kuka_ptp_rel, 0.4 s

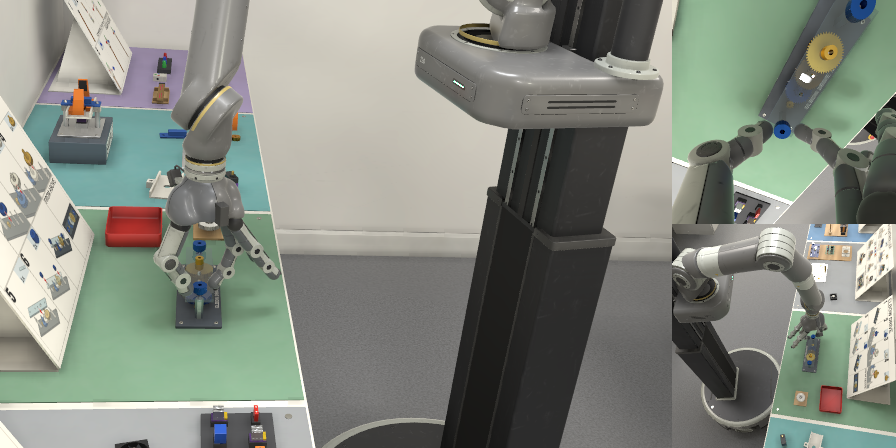R joints 23 62 24 114 -79 25 -141, 505 -5 836, 0 0 -100, -96 -27 0, 26, tips 0 -26 176, 30 114 165, 0 23 178, -30 113 167. Torso joints 936. Camera 749 1143 1502, -33 -84 -43, -94 33 10

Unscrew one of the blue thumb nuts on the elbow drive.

PTP_REL {A1 -8.34, A2 -2.20, A3 -8.84, A4 -0.19, A5 16.73, A6 -7.49, A7 38.75}
GRIP(27.6)
SET_index({index_x 0.0, index_y 5.0, index_z -4.6})
SET_middle({middle_x 0.0, middle_y 1.0, middle_z 1.0})
SET_ring({ring_x 0.0, ring_y 1.2, ring_z -0.6})
SET_torso({t1 1.2})
